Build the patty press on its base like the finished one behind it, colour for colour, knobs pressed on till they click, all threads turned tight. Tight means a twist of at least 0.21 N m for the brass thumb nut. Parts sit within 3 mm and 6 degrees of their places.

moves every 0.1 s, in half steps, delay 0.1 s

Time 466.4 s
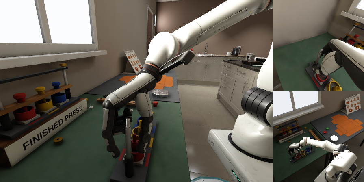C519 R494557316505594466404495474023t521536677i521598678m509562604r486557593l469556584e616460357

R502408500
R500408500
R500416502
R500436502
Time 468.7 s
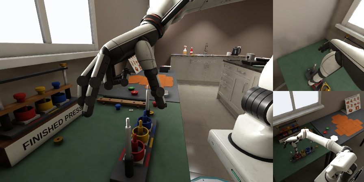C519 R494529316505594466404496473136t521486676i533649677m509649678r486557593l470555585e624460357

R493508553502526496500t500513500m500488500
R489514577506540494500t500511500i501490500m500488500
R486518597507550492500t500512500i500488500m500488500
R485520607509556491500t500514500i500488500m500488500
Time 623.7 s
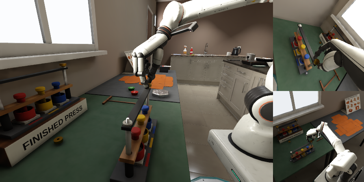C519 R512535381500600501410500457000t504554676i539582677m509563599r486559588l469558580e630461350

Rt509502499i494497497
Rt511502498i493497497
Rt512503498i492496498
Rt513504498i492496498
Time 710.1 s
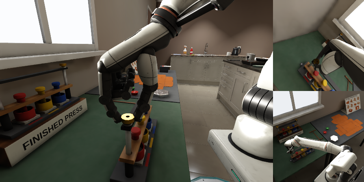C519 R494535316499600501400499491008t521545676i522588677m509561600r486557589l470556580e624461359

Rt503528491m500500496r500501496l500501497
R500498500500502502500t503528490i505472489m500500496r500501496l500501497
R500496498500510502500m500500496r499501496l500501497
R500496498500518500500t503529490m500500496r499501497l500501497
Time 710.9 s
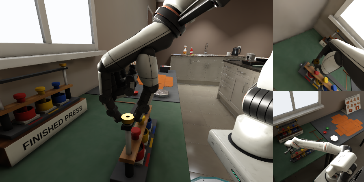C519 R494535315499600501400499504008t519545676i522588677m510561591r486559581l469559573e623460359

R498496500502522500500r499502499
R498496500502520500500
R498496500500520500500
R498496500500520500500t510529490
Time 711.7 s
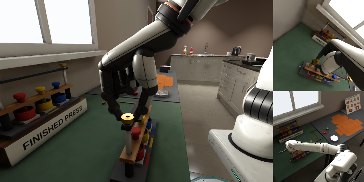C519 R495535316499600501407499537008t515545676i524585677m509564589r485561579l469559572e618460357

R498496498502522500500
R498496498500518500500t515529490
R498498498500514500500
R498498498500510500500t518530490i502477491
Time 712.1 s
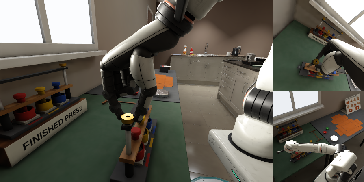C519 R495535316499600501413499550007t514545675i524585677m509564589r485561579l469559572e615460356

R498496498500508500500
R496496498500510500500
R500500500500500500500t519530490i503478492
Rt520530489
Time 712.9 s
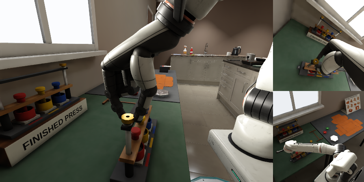C519 R495535316500600502415499552007t516546675i522585677m509564589r485561579l469559572e615460355

hold
Rt504526491i504476490
hold
Rt503522493i504480492
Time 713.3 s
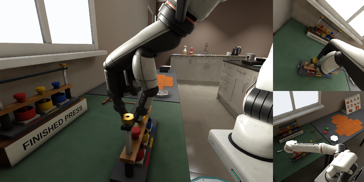C519 R496535317500600502415499552004t521548675i522584677m509563588r485561579l469559572e615460356

Rt505507498i501492498
Rt505497501i500501501
Rt505496501i500502501
Rt505496501i500502500
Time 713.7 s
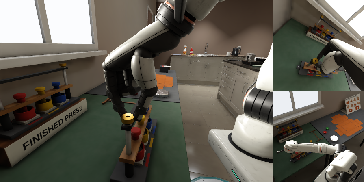C519 R496535317500600502415499553003t516549675i522584677m509563588r485561579l469559572e615460355

Rt505497500i500502499r501500500l499500500
Rt505495500i500504499m500500501r501500501l499500501
Rt505491500i499510500m500500503r501500504l499499502
Rt504491501i499512501m500498510r500499506l501497507
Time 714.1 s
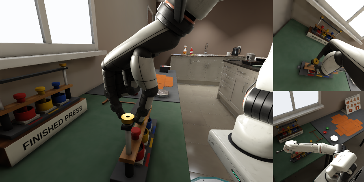C519 R495535316500600502415499552013t519542676i522589677m509564589r486561580l468559572e615460355

Rt502494501i499507501m500499507r499497510l503496507
Rt500499501i500501501m500499510l502498507
Rm500500507r499500504l501501504
Rt499501500m500500507r500500503l500501504
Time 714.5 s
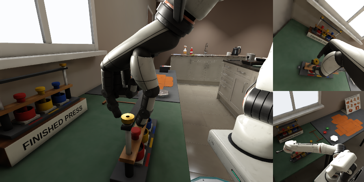C519 R495535316500600502415499552025t522534676i521599678m509562598r486558589l470555580e614460355

hold
Rm500500502r500498503
Rl501499501
R500492502r500499501
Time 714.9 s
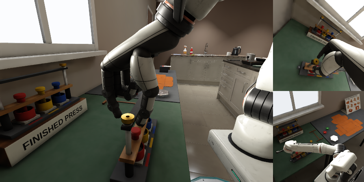C519 R495535316500600502415499553023t522535676i522598678m509561605r486558593l469556584e615460355

R500484500
R502468494
R505452484
R510436465
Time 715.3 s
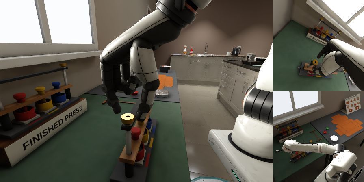C519 R495532316499600502415499553023t522535676i522598678m509561605r486557594l470555584e615460355

R515426447
R518428437
R520436433
R515456447
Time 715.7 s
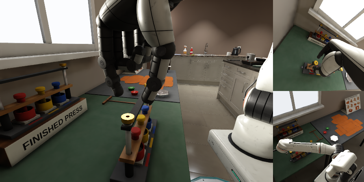C519 R498515303499600502415498553023t522535676i522598678m509561605r486557594l470555584e612460353

R510474467
R505490486
hold
hold
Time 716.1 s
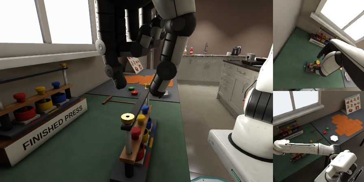C519 R500510296499600502415498553023t522535676i522598678m509561605r486557594l470555584e609461349

hold
hold
hold
hold
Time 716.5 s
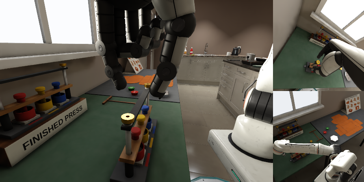C519 R500511296500600502415499553023t522535676i522598678m509561605r486557594l470555584e609461349

hold
hold
hold
hold
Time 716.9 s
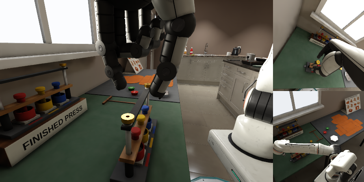C519 R500511296500600502415499553023t522535676i522598678m509561605r486557594l470555584e609461349

done
